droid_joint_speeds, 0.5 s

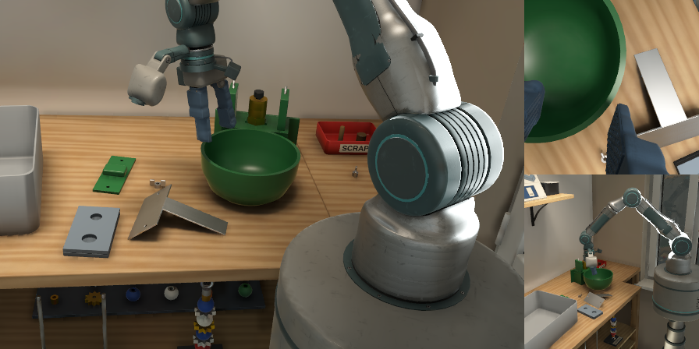R joints -44 42 95 -4 54 -14, 426 367 157, -10 -18 -98, -87 49 0, 58. Torso joints 310. Base. Camera -701 149 741, 86 8 -50, 14 -99 9

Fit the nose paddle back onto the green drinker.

[-0.48, 0.14, 0.19, -0.30, -0.16, -0.29, 0.36, 0.000, 0.000, 0.000, 0.000]
